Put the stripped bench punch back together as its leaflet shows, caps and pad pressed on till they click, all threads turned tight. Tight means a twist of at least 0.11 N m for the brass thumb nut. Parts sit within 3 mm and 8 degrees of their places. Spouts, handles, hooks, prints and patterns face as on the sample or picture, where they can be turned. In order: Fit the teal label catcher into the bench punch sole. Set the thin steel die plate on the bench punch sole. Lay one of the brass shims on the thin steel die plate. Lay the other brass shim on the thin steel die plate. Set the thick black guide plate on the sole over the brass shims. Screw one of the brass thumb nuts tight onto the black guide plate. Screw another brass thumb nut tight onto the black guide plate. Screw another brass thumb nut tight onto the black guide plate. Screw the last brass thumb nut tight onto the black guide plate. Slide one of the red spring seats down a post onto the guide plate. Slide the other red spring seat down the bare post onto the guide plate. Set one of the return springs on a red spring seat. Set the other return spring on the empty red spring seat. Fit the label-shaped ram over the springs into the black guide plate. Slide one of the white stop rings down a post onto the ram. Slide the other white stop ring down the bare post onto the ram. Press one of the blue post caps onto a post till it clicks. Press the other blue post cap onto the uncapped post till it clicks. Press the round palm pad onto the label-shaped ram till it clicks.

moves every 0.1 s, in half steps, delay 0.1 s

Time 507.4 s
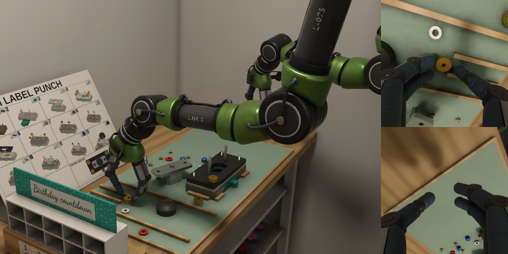C521 R558631607500600500548500412027t500477645i512522646m488522646e627575530 L464649506500600500407500537027t500523646i512478647m488479647e550574452

L502514499
L500504500501500502500
Lt500501500
Lt500496500i500504500m500505500
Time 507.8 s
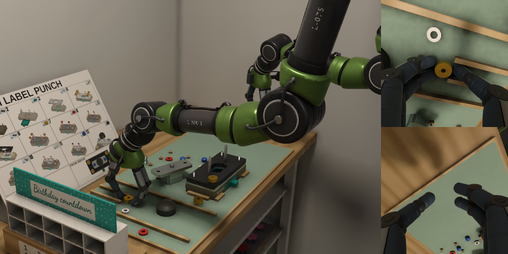C521 R558631607500600500548500412027t500477645i512522646m488522646e627575530 L464652506500600500407500537027t500522645i512478647m488478647e549574452

Lt500495500i500505500
Lt500495500i500505500m500506500
L502502499t500495500i500505500m500507499
Lt500499500i500501500
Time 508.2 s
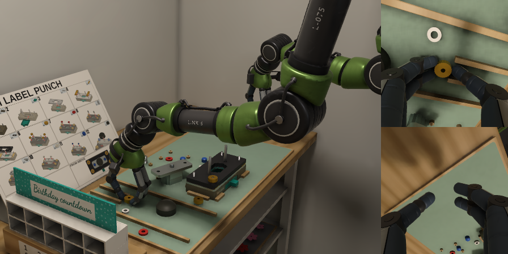C521 R558631607500600500548500412027t500477645i512522646m488522646e627575530 L464652506500600500407500537021t500518646i512482647m488479647e549574452

Lt500501500m500507500
Lt500496499i500504499m500502499
Lt500491497i500507498m500505498
Lt500486494i500510496m500508496
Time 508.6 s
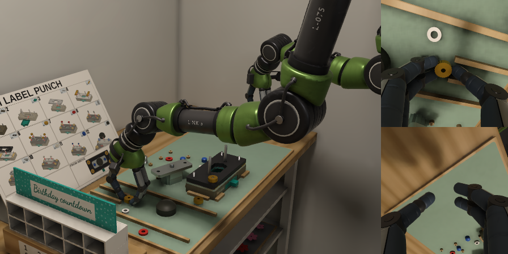C521 R558631607500600500548500412027t500477645i512522646m488522646e627575530 L464652506500600500407500537018t500518646i512483647m488483647e549574452

Lt500486494i500511496m500510496
hold
Lt500488496
hold
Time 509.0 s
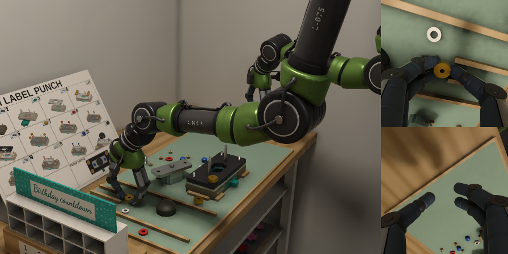C521 R558631607500600500548500412027t500477645i512522646m488522646e627575530 L464652506500600500407500537015t500515645i512483646m488483646e549574452

hold
L502484499
L504466502500498500500
L517444513500492500500
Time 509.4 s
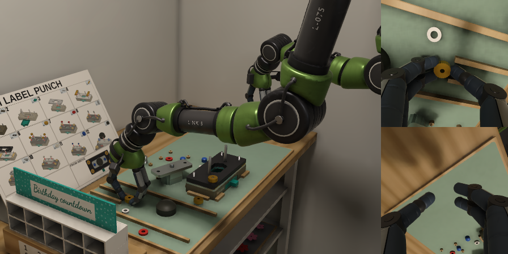C521 R558631607500600500548500412027t500477645i512522646m488522646e627575530 L464652506500600500407500537015t500515645i512483646m488483646e549574452

L538434528500482500500
L571442551500464500500
L596454573500450500500
L612464589500440500500
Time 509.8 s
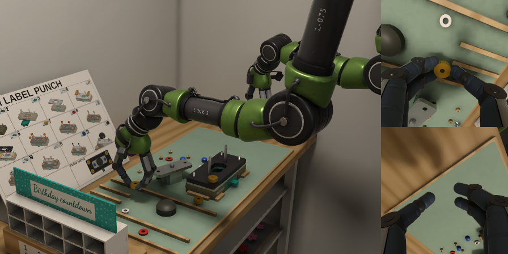C521 R558631607500600500548500412027t500477645i512522646m488522646e627575530 L470642510500600500404500528015t500515645i512483646m488483646e553574451

L618466594500436500500
L620468598500436500500
L622468597500436500500
L622468597500436500500
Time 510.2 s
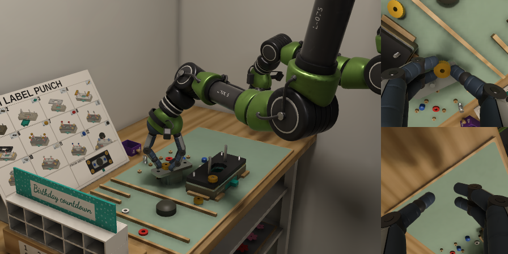C521 R558631607500600500548500412027t500477645i512522646m488522646e627575530 L489636526500600500400500493015t500515645i512483646m488483646e555574456

L624468596500434500500
L621468595502436499500
L616470591501438497500
L602474579501446497500
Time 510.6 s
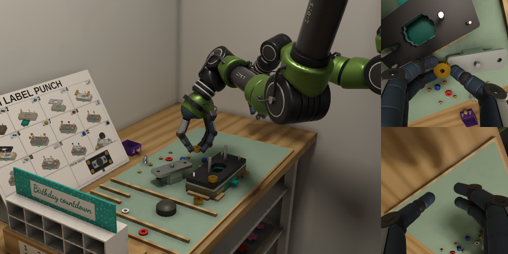C521 R558631607500600500548500412027t500477645i512522646m488522646e627575530 L509631542499600500410499456015t500515645i512483646m488483646e554571468

L583480564499456498500
L555496541499472498500
L531512521501484497500
hold
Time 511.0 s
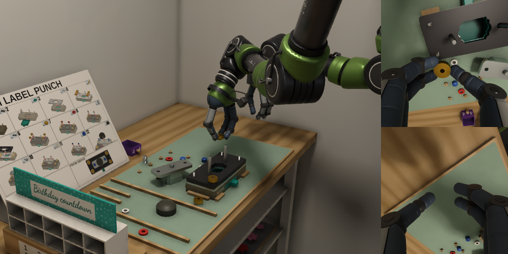C521 R558631607500600500548500412027t500477645i512522646m488522646e627575530 L525628555499600500425499433015t500515645i512483646m488483646e556566482

L503510498
hold
L501500497
hold
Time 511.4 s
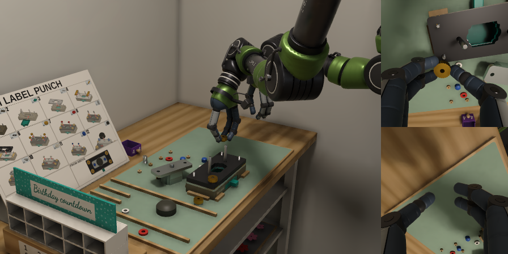C521 R558631607500600500548500412027t500477645i512522646m488522646e627575530 L526630555500600500427500431015t500515645i512483646m488483646e555566483

hold
L498510497502500496500
L497522495503500493500
L497536495
L498540497
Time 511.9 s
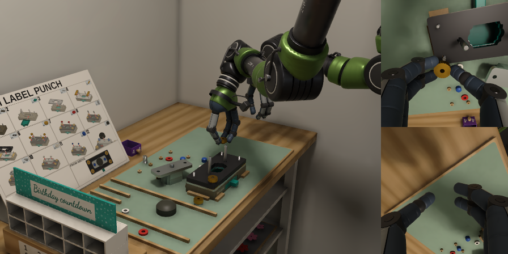C521 R558631607500600500548500412027t500477645i512522646m488522646e627575530 L526633555502600501427502431015t500515645i512483646m488483646e555566483

L501536497
L501528497
L501522497
L501516497502504499500t500489496i500510497
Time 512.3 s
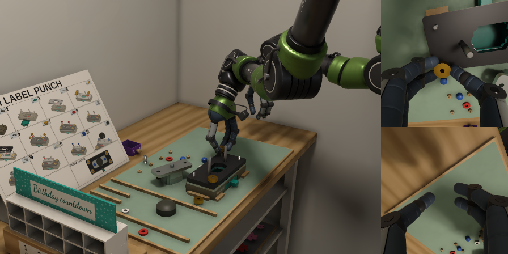C521 R558631607500600500548500412027t500477645i512522646m488522646e627575530 L526639555503600501427503431015t500515645i512483646m488483646e555565484

L499510498502524499500t500491496i500509497m500508497
L500504500500546500500t500492497i500508497
L500500500500570500500i500507498m500507498
L500500500500584500500i500508497m500506498
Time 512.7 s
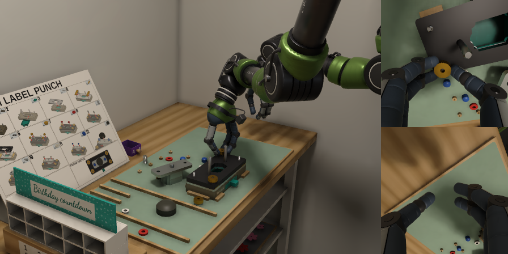C521 R558631607500600500548500412027t500477645i512522646m488522646e627575530 L526641555504600501417503444015t500516645i512483647m488484646e555566482

L500500500500584500500m500507498
L500500500501576502500t500491497
L500500500501550502500
hold
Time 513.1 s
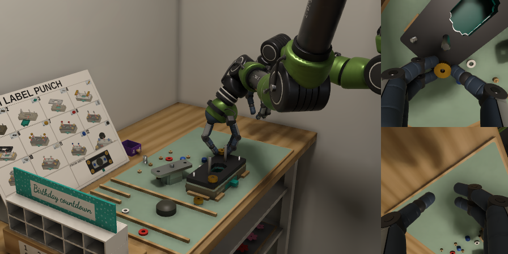C521 R558631607500600500548500412027t500477645i512522646m488522646e627575530 L525641556504600499401503487015t500516645i512483646m488484646e557569476

hold
hold
hold
L502498499502500503500t500495499i500504499m500504499
L504498500501500506500t500501500i500501500m500501500
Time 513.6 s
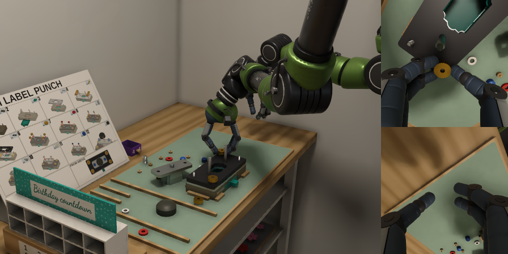C521 R558631607500600500548500412027t500477645i512522646m488522646e627575530 L525641556503600499400503494015t500516645i512483646m488484646e557570474

L506498513501502506500t500502500i500499500m500499500
L504498521i500498500m500498500
L492498510501500502500
L482498483m500499500
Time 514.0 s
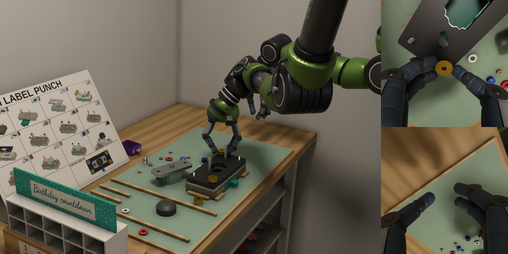C521 R558631607500600500548500412027t500477645i512522646m488522646e627575530 L526641557500600500400500495020t500519645i512481647m488483646e558570475

L494498455
L514500442i500504499
L530500472i500506498
L530502515i500503499m500504499
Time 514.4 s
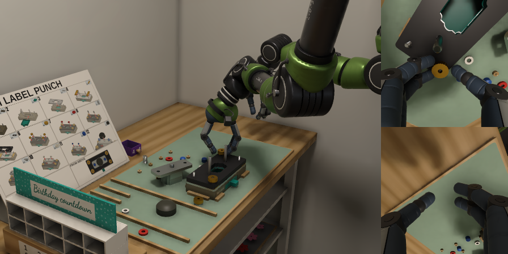C521 R558631608500600500548500412027t500477645i512522646m488522646e627575530 L525640554500600500400500494023t500518645i512479647m488478647e558571470

L509500553t500501500i500501500
L487500564
L475498529t500495499
L473498479t500496499
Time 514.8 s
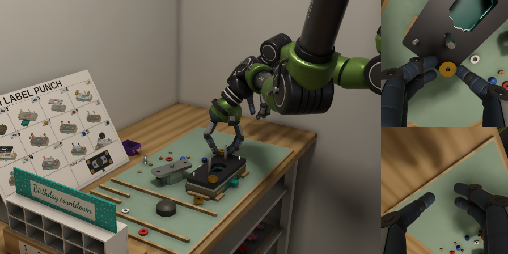C521 R558630607500600500548500412027t500477645i512522646m488522646e627575530 L527641558500600500400500494024t500523646i512481646m488482646e558569476

L493498439t500499500m500499500
L514498431
L530500468i500506499
L528500516i500502499m500503499
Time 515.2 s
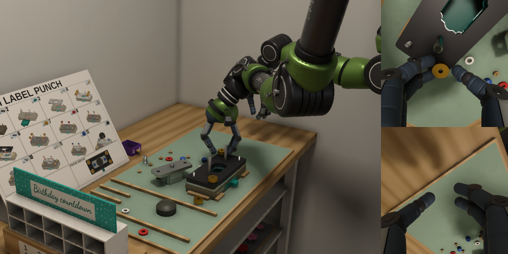C521 R558631608500600500548500412027t500477645i512522646m488522646e627575530 L525640554500600500400500494023t500519645i512479647m488478647e558571470

L508500556
L487500564m500501500
L475500532i500499500
L473498479t500496499
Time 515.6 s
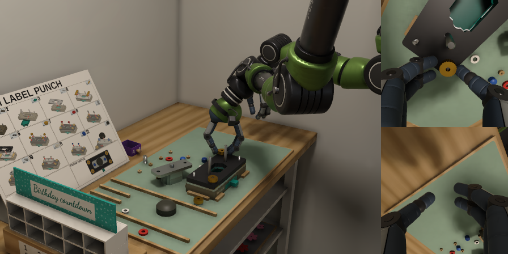C521 R558630607500600500548500412027t500477645i512522646m488522646e627575530 L527641556500600500400500494025t500524647i512482646m488481646e558569476

L493498439t500499499
L513498429i500503500
L530500468t500501500i500506499
L529500517
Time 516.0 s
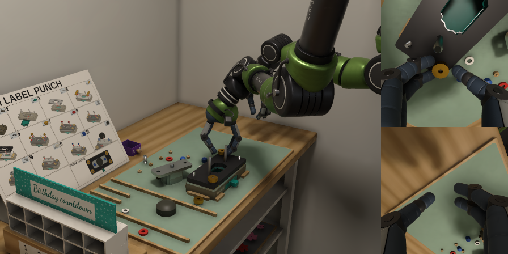C521 R558631608500600500548500412027t500477645i512522646m488522646e627575530 L525641554500600500400500494023t500519645i512479647m488478647e558571470

L509500558i500501500
L487500564
L475498529t500495499
L472498477
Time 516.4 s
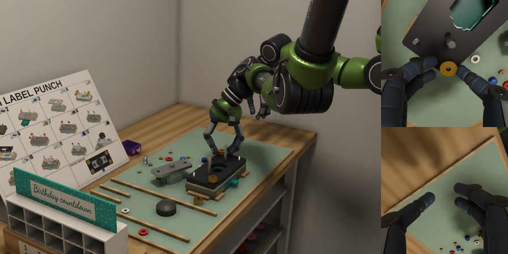C521 R558631607500600500548500412027t500477645i512522646m488522646e627575530 L527641558500600500400500494025t500523646i512481647m488481647e558569476

L492498437
L513498429
L530500468i500506498
L529500517i500502499
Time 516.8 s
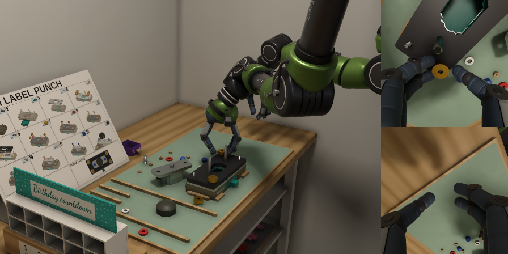C521 R558631607500600500548500412027t500477645i512522646m488522646e627575530 L525641553500600500400500494024t500520645i512479647m488478647e558571470

L509500558
L486498565
L474498530
L473498479
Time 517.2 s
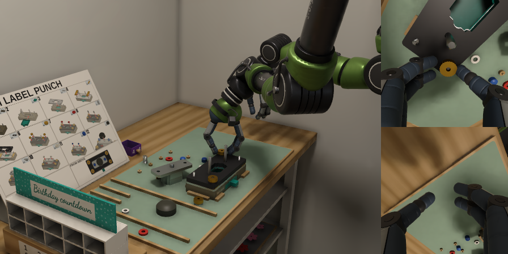C521 R557631607500600500548500412027t500477645i512522646m488522646e627575530 L527641558500600500400500494024t500523646i512482646m488481647e558569476

L493498439
L513498429i500503500
L529500466i500506499
L530502515i500502500
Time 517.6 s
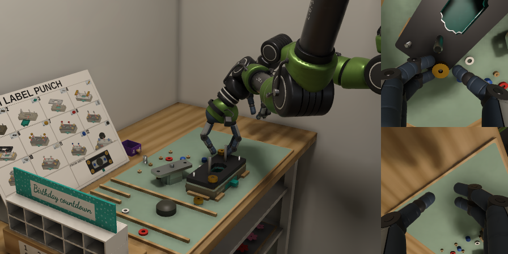C521 R558631607500600500548500412027t500477645i512522646m488522646e627575530 L525641554500600500400500494024t500520645i512479647m488478647e558571470

L511500545
L490500548
L486498534
Lt500495499
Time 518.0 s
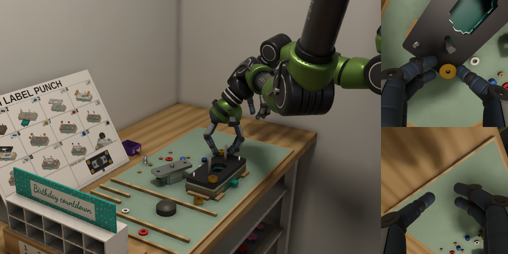C521 R557631607500600500548500412027t500477645i512522646m488522646e627575530 L527641557500600500400500494025t500523646i512481647m488481647e558570474

Lt500499500
hold
hold
hold
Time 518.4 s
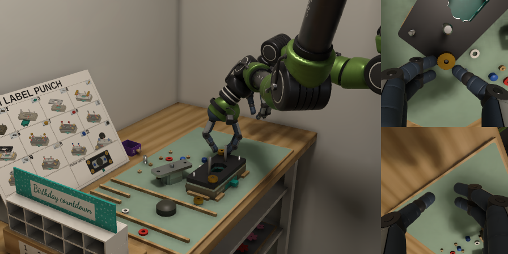C521 R558631607500600500548500412027t500477645i512522646m488522646e627575530 L526641559500600500400500494021t500520645i512481647m488481647e558569476

hold
L489498486
L482498471
L493500450
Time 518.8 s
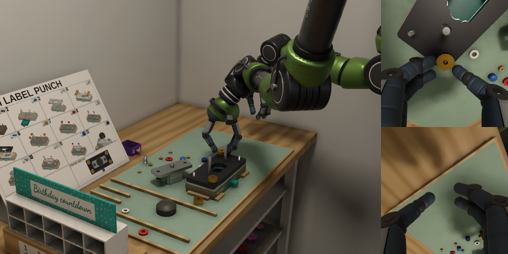C521 R558631607500600500548500412027t500477645i512522646m488522646e627575530 L526641559500600500400500494022t500520645i512480647m488481647e558569476

L512500443
L528500473i500505498
L531500516i500502499m500504499
L512498554
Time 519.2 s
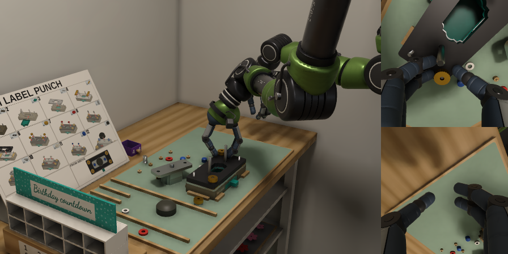C521 R558631607500600500548500412027t500477645i512522646m488522646e627575530 L526641552500600500400500494022t500520645i512481647m488479647e559572469

L487500564
L474500530t500495499i500499501
L473500479t500496499
L493498439t500499500
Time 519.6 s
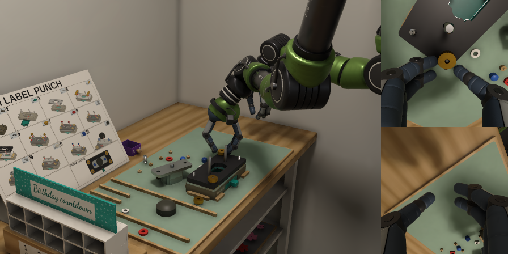C521 R558631607500600500548500412027t500477645i512522646m488522646e627575530 L526641560500600499400500494023t500521646i512481646m488481647e557568478

L513498429i500503499
L529500466i500506498
L530500515i500503499
L511500557i500501500
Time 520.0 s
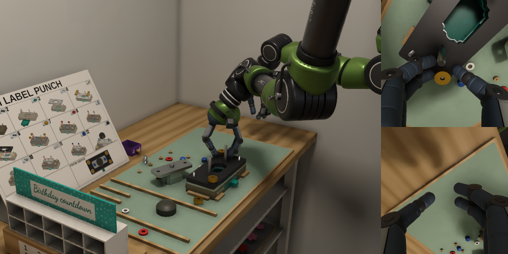C521 R558631607500600500548500412027t500477645i512522646m488522646e627575530 L526641552500600500400500494024t500520646i512480647m488479647e559572469

L487498564
L475498532
L473498479t500496499
L491498440t500499499
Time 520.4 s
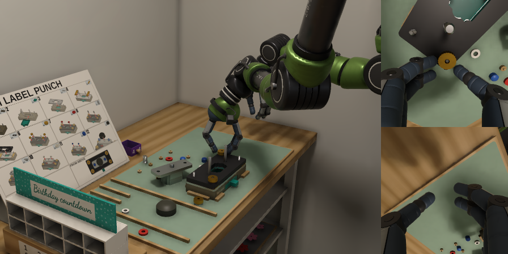C521 R558631607500600500548500412027t500477645i512522646m488522646e627575530 L526641560500600499400500494023t500521646i512481647m488481647e558568477

L513498429
L527500467i500506499
L530500515i500502499
L509500558
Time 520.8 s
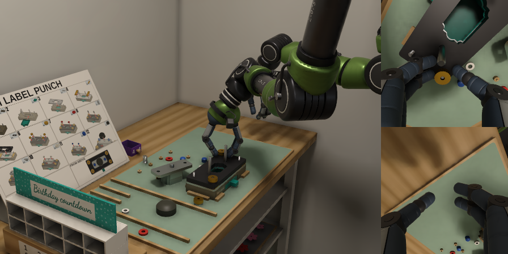C521 R558631607500600500548500412027t500477645i512522646m488522646e627575530 L527641551500600500400500494022t500520645i512481647m488480647e559572469

L487500564
L474498530i500499500
L473498479t500496500
L493498439t500499500
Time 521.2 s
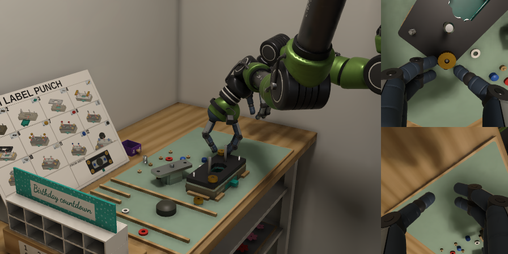C521 R558631607500600500548500412027t500477645i512522646m488522646e627575530 L526641560500600499400500494023t500521645i512481646m488481647e558568478

L513498429
L530498468i500506499
L529500517i500502500
L509500558
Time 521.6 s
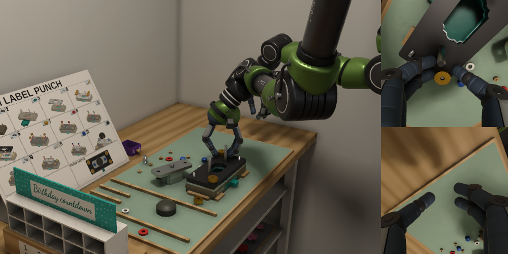C521 R558631607500600500548500412027t500477645i512522646m488522646e627575530 L527641551500600500400500494023t500520645i512480646m488480647e559572469

L487500564
L475498529t500495499
L472498477
L492498437t500499500
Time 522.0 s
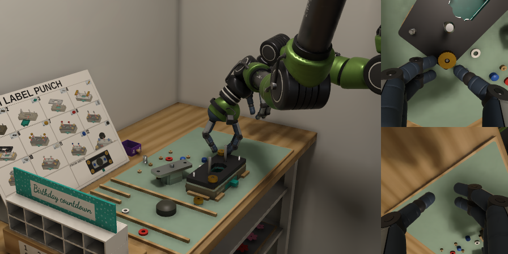C521 R558631607500600500548500412027t500477645i512522646m488522646e627575530 L526641560500600499400500494023t500521646i512481647m488481647e558568478

L513498429
L530500468i500506498
L530500515i500502499
L511500545i500501500
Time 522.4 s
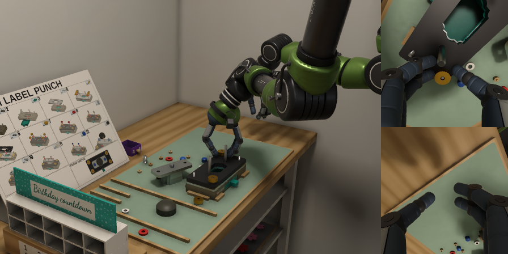C521 R558630607500600500548500412027t500477645i512522646m488522646e627575530 L527641551500600500400500494023t500520645i512480647m488480647e559572469

L489498547
L487498536
L492498517t500495499
Lt500498499
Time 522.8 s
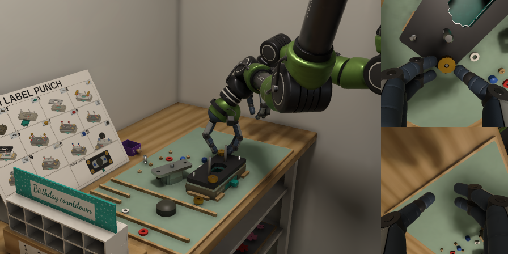C521 R558631607500600500548500412027t500477645i512522646m488522646e627575530 L526641558500600499400500494023t500521646i512481647m488481647e558569476

hold
hold
Lt500501500
hold
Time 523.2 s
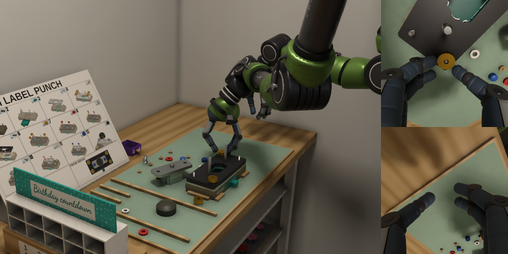C521 R558631607500600500548500412027t500477645i512522646m488522646e627575530 L526641559500600500400500494021t500519645i512481647m488481647e558569476

L501498497t500505501i500495500m500495500
L501500486i500494500
L498500473500498500500t500502500i500497500m500498500
L498500473500478500500
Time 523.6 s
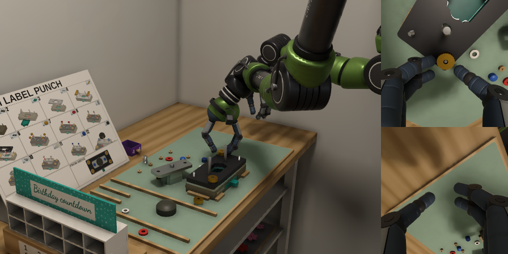C521 R558631607500600500548500412027t500477645i512522646m488522646e627575530 L526641559500600500400500494028t500523646i512478647m488478647e558569476

L499498482500454500500i500501500
L500498493500430500500
L501498497500416500500i500501500
L501500497500416500500
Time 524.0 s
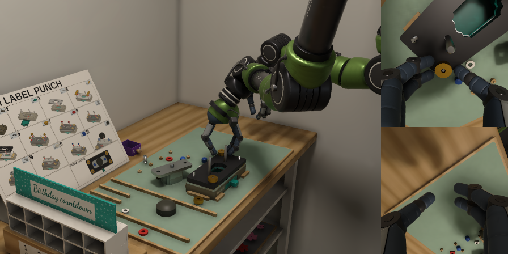C521 R558631607500600500548500412027t500477645i512522646m488522646e627575530 L526641555500600500404500473028t500523645i512477647m488478647e557569477

L501500497500424500500
L502500496498450501500
hold
L501498497500492500500
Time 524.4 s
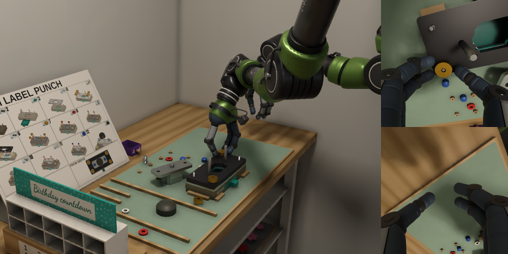C521 R558631607500600500548500412027t500477645i512522646m488522646e627575530 L526641555500600500425500434027t500523645i512478646m488478647e555565484

hold
hold
hold
L501500495t500492500i500508500m500508500
L501502495t500497499i500503499m500503499
